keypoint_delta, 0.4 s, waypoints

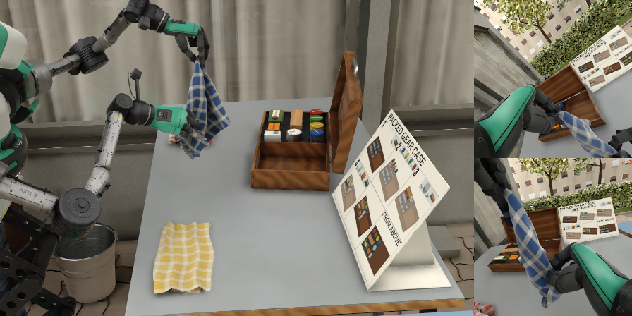R -156 668 1507, 34 64 69, 93 -14 -33, 1, tips 16 37 124, 24 53 126, 6 54 125, -10 40 65, -22 39 59. L -116 503 1565, 33 94 2, -94 33 -6, 0, tips 14 -39 125, 25 -49 125, 6 -48 125, -10 -43 56, -22 -42 51. Base. Camera 1702, -1 46 89, 100 3 0

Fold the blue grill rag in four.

R500500500504500499496501501t500500500i500500500m500501500r500500500l500500500 L500500500496501500504498500t503483494i496508497m499507497r500500500l500500500 B500500500
